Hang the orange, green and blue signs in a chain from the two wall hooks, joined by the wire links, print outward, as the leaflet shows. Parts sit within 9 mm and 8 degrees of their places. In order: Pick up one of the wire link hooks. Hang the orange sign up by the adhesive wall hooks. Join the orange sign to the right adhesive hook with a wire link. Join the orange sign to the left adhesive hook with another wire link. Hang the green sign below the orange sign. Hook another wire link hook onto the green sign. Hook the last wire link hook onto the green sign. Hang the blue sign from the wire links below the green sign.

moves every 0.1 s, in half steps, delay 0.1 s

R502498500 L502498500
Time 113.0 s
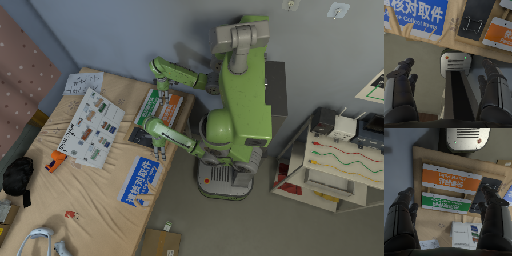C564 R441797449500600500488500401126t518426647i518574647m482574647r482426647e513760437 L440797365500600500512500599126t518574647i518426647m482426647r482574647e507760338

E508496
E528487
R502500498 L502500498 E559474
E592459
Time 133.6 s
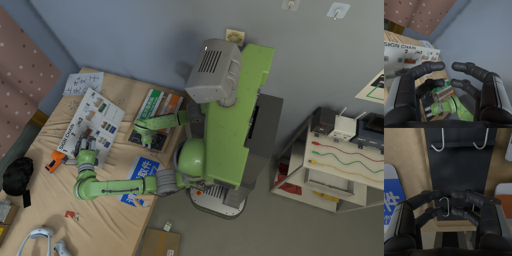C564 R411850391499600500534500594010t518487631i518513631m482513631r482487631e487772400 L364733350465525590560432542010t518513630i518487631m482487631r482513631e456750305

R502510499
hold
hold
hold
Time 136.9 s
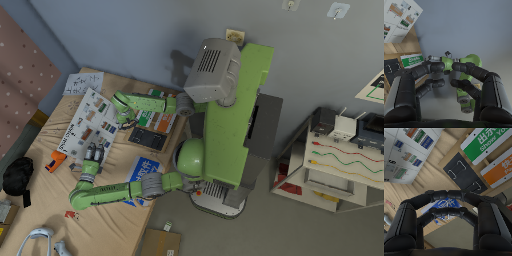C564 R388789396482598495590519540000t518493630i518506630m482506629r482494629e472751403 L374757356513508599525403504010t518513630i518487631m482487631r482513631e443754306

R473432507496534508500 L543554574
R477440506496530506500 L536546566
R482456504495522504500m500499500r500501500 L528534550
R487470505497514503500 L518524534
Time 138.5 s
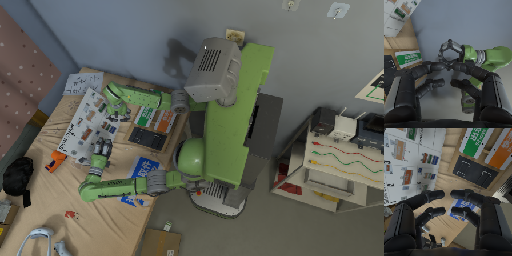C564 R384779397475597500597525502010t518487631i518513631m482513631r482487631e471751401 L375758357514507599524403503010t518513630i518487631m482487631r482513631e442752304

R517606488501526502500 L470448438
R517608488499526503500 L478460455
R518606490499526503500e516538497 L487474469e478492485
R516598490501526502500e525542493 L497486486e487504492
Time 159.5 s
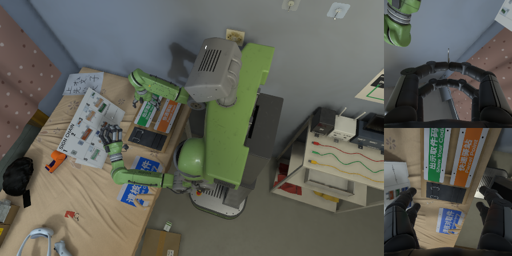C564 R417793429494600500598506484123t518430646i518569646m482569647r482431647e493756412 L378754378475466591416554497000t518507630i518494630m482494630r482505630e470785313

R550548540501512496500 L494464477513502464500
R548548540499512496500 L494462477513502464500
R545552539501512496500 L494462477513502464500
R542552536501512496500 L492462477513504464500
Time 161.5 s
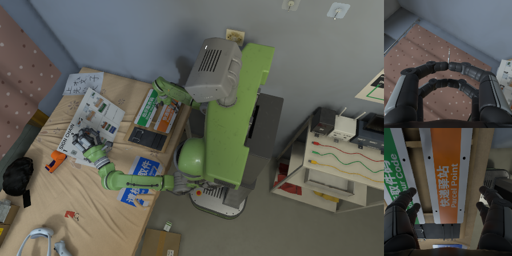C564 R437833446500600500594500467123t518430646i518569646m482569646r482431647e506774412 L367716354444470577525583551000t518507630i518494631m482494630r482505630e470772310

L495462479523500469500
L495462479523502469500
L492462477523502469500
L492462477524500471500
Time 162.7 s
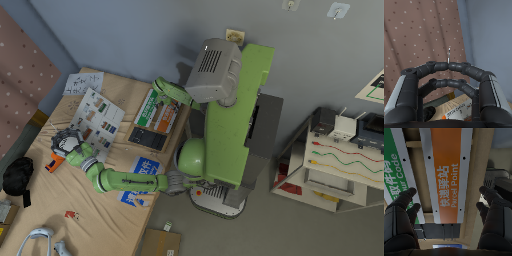C564 R437833446500600500594500467123t518430646i518569646m482569646r482431647e506775412 L361692339427478565563517576000t518507630i518494631m482494630r482505630e460759307

L496416482517500477500e440456485
L500410489510500486500e436452486
L503420497
L504440499
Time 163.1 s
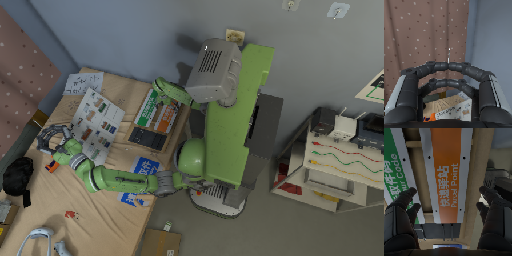C564 R437833446500600500594500467123t518430646i518569646m482569646r482431647e506775412 L360675336425482563564501577000t518507630i518494631m482494630r482505630e448749304

L504464501e480478497
L504482501e489492498
Le496500499
hold
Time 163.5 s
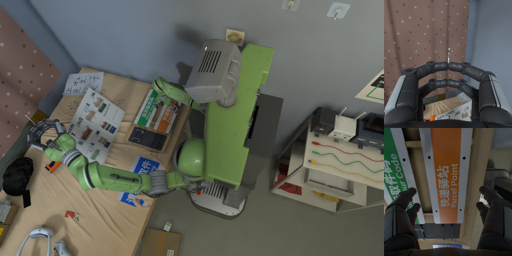C564 R437833446500600500594500467123t518430646i518569646m482569646r482431647e506775412 L360668336425482563564500577000t518507630i518494631m482494630r482505630e446746303

hold
hold
R499518498
R499538496
R501546497
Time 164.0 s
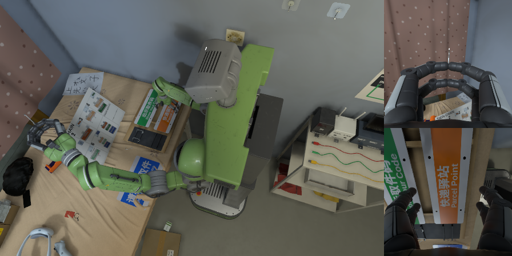C564 R436836445500600500594500467123t518430646i518569646m482569646r482431647e506776412 L360669336425482563564500577000t518507630i518494631m482494630r482505630e446746303

R501544497
R500536500
R502530499
R502526499
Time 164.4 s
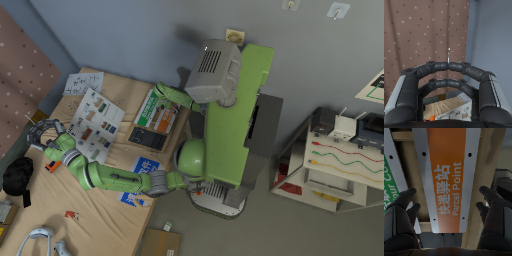C564 R436844445500600500594500467123t518430646i518569646m482569646r482431647e506779412 L360669336425482563564500577000t518507630i518494631m482494630r482505630e446746303

R502522499
R502512499
hold
hold
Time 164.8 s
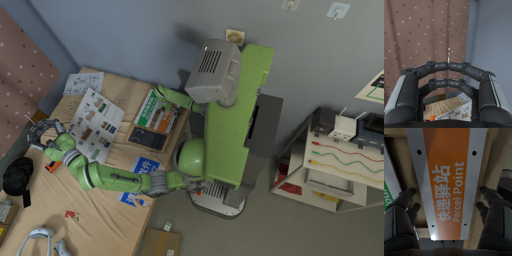C564 R436848445500600500594500467123t518430646i518569646m482569646r482431647e506780412 L360669336425482563564500577000t518507630i518494631m482494630r482505630e446746303

Rt500504500i500497500m500497500r500502500
Rt500509500i500491500m500491500r500508500
Rt500512500i500488500m500488500r500512500
Rt500510500i500489500m500489500r500511500
Rt500501500i500499500m500499500r500499500
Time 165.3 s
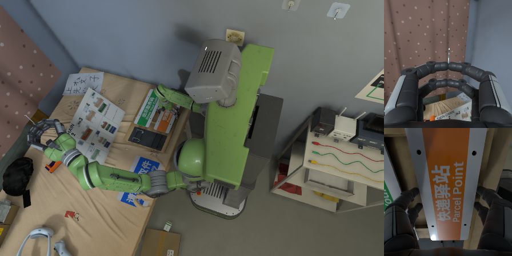C564 R436848445500600500594500467106t518439646i518561646m482561646r482438647e506780412 L360669336425482563564500577000t518507630i518494631m482494630r482505630e446746303

Rt500505502i500485502m500485502r500513502
Rt500515503i500470502m500470502r500528502
Rt500524502i500460499m500461499r500540499
Ri500463499m500463499
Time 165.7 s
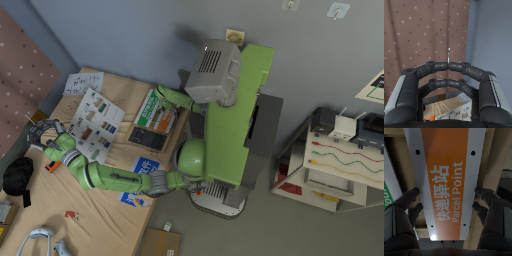C564 R436848445500600500594500467104t518438647i518558647m482558647r482439647e506780412 L360669336425482563564500577000t518507630i518494631m482494630r482505630e446746303

Rt500525502i500464499m500464499
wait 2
R503482501
R503464501
R501450502e496478501 Le498500501
R500444500
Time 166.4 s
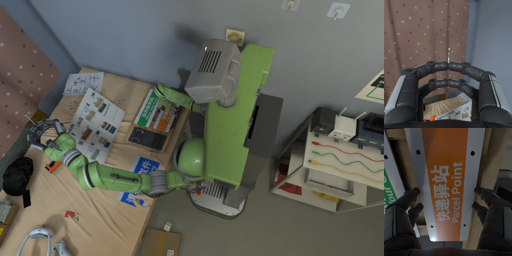C564 R436844445499600500594501467103t518438648i518558647m482558647r482439647e506778412 L360669336425482563564500577000t518507630i518494631m482494630r482505630e446746303

R502428499501502497500
R502412499
R497394499501502504500
R496388499503502509500
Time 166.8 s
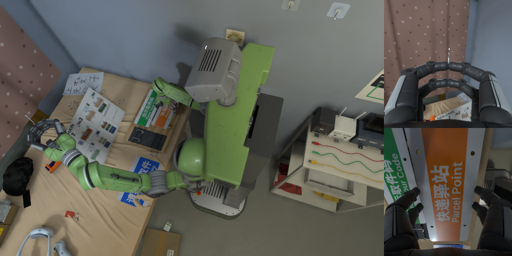C564 R436827445500600501594501466103t518438648i518558647m482558647r482439647e506772412 L360669336424482563564500577000t518507630i518494631m482494630r482505630e446746303

R493386498507504514500
R490386495511506519500
R485388495515506524500
R483390495516508528500
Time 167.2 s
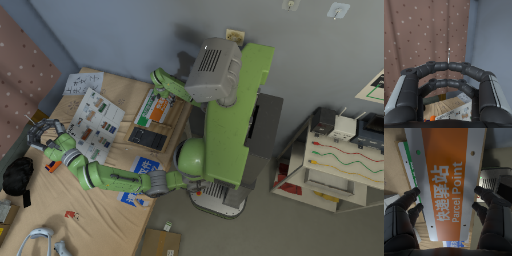C564 R433804445487599508592515463103t518439648i518558647m482558647r482439647e509766410 L360669336425482563564500577000t518507630i518494631m482494630r482505630e446746303

R482392496517508530500
R481392494518508532500
R481396494519510531500
R481396494520510533500
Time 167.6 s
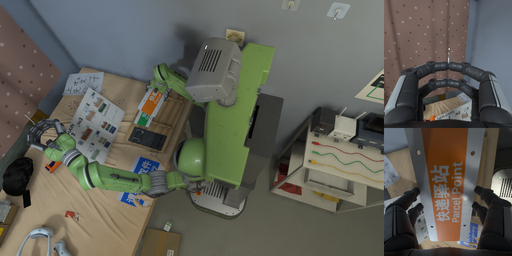C564 R429780444466591522583540461103t518439648i518558647m482558647r482439647e511765408 L360669336425482563564500577000t518507630i518494631m482494630r482505630e446746303

R482398496518508534500
R482398496518508534500
R482398496518510534500
R481398494520508533500
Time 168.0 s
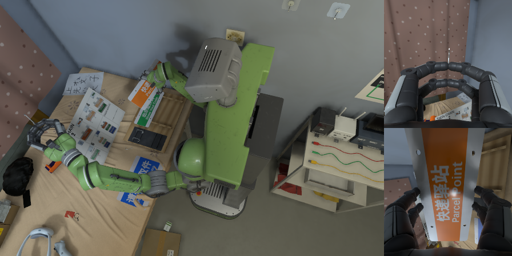C564 R424759443447577537568564464103t518439648i518558647m482558647r482439647e509765407 L360669336425482563564500577000t518507630i518494631m482494630r482505630e446746303

R481398494520508533500
R481398494518508534500t500523501r500541499
R481398494518510534500
R482398496518510534500
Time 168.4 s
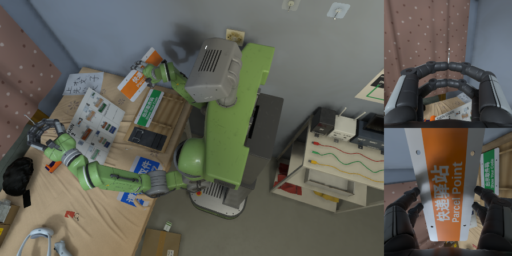C564 R419736443434556550548583470103t518438648i518558647m482558647r482439647e503764406 L360669336424482563564500577000t518507630i518494631m482494630r482505630e446746304

R482406496518508532500
R484418497516506528500
R489438498514504521500
R495456498509504514500
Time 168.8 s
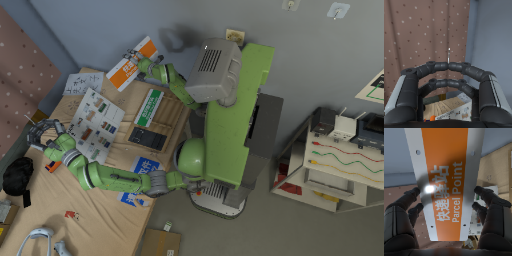C564 R414717442427535559527594478103t518439647i518558647m482558647r482439647e497763404 L360669336424482563564500577000t518507630i518494631m482494630r482505630e446746303

R499478498
R502492499501500504500
hold
hold
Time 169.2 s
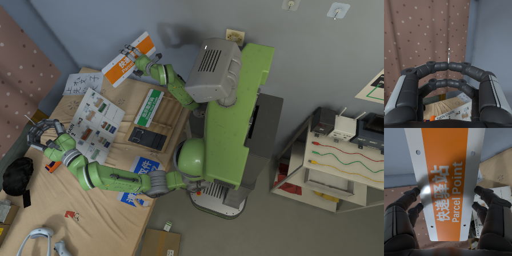C564 R413713442427530561523595481103t518439647i518558647m482558647r482439647e496762404 L360669336425482563564500577000t518507630i518494631m482494630r482505630e446746303

hold
R503500501
hold
R503500503
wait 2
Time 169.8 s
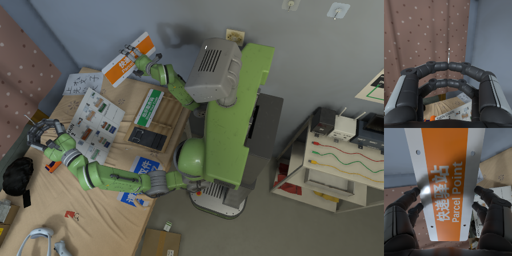C564 R413713442427530561523595481103t518439647i518558647m482558647r482439647e496763404 L360669336425482563564500577000t518507630i518494631m482494630r482505630e446746303

hold
B498502500
B494507500
B487515500
B480523500
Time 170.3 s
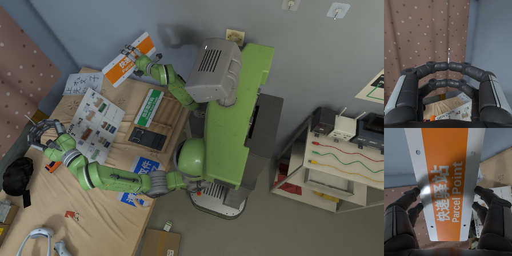C564 R414714441427530561523595480103t518439647i518558647m482558647r482439647e497763401 L360669335424482563564501577000t518507630i518494631m482494630r482505630e447746300

B474530500
B468536500
B463542500
B459546500
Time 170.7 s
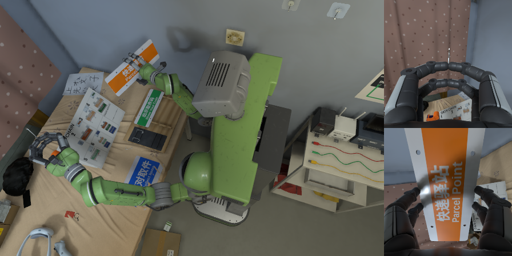C564 R421713424426530561523595481103t518439647i518558647m482558647r482439647e505763383 L367669318424482563564500577000t518507630i518494631m482494630r482505630e455746282

B456550500
B454551500
B454553500
B454552500
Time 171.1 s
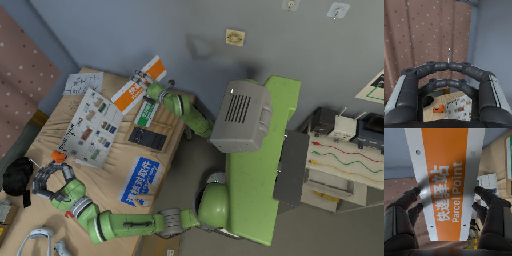C564 R432713398427530561523595481103t518439647i518558647m482558647r482439647e516763356 L378669292425482563564500577000t518507630i518494631m482494630r482505630e465746255

B455551500
B457548500
B461544500
B465539500
